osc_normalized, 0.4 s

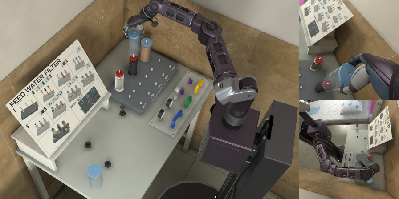R 569 -447 301, 0 0 -100, 95 31 0, 53, tips 13 5 105, 20 70 105, 6 70 105, -9 35 47, -18 35 43. Base. Camera 164 738 1475, 14 -58 -80, -94 -33 7

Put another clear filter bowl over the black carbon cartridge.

[0.004, 0.001, -0.278, -0.009, -0.017, 0.000, 0.06, 0.000, 0.000, 0.000, 0.000, 0.000, 0.000, 0.000, 0.000, 0.000, 0.000, 0.000, 0.000, 0.000, 0.000, 0.000, 0.000, 0.000, 0.000]
